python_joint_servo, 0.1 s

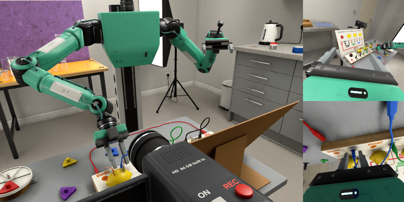R joints 68 42 -91 89 35 -44 61, 749 -216 55, 69 14 -71, -18 98 1, 32. L joints -13 46 29 142 -109 49 -4, 475 323 339, 85 -49 -18, -50 -86 -2, 110. Torso joints 613. Camera 1319 -284 507, -88 28 -38, 32 95 -3
right.servo_j([1.193, 0.734, -1.586, 1.560, 0.605, -0.766, 1.056])
right.gripper.move(0.032)
left.servo_j([-0.234, 0.804, 0.508, 2.483, -1.909, 0.851, -0.067])
left.gripper.move(0.110)
torso.move(0.613)

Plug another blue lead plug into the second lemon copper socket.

right.servo_j([1.205, 0.792, -1.573, 1.666, 0.605, -0.818, 1.070])
